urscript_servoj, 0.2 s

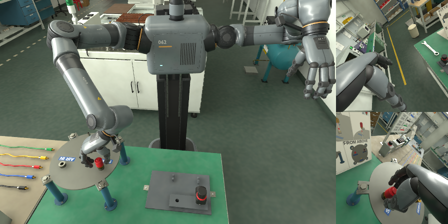R joints 97 68 -110 91 -102 87 -51, 551 -320 198, 0 0 -100, 5 -100 0, 37, tips 16 20 123, 26 74 125, 6 74 124, -13 40 67. L joints 20 92 14 125 87 -87 40, 499 341 471, 0 0 -100, -100 0 0, 96, tips 17 13 122, 29 -106 123, 6 -107 125, -18 -107 121. Torso joints 717. Base. Camera 989 -85 802, -76 3 -65, 5 100 -1
servoj([1.6868, 1.1805, -1.9119, 1.5899, -1.7794, 1.5221, -0.8876]) # right
rq_move(156) # right
set_thumb([0.016, 0.020, 0.123]) # right
set_index([0.026, 0.074, 0.125]) # right
set_middle([0.006, 0.074, 0.124]) # right
set_ring([-0.013, 0.040, 0.067]) # right
servoj([0.3417, 1.5983, 0.2395, 2.1742, 1.5109, -1.5194, 0.7038]) # left
rq_move(0) # left
set_thumb([0.017, 0.013, 0.122]) # left
set_index([0.029, -0.106, 0.123]) # left
set_middle([0.006, -0.107, 0.125]) # left
set_ring([-0.018, -0.107, 0.121]) # left
set_torso([0.717])
set_base([0.000, 0.000, 0.0000])

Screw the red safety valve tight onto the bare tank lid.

servoj([1.7158, 1.3256, -1.9289, 1.7826, -1.9572, 1.3128, -1.1745]) # right
servoj([0.3416, 1.5984, 0.2400, 2.1756, 1.5104, -1.5194, 0.7048]) # left
set_base([0.000, 0.000, -0.0005])
